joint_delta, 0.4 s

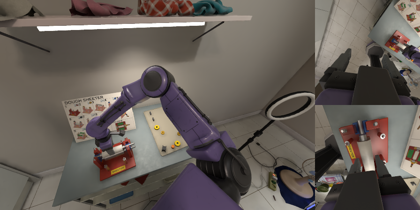R joints 123 6 38 94 -34 -56 1, 496 -51 132, 0 0 -100, 94 -34 0, 46. L joints 154 18 15 67 14 -111 42, 550 301 475, 0 0 -100, 0 -100 0, 94. Torso joints 795. Base. Head -42 42. Camera 113 -56 718, 55 -50 -67, -67 -74 0

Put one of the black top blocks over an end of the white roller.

R599546498561574439592500 L500499500499501499501500 B500500500 E500500
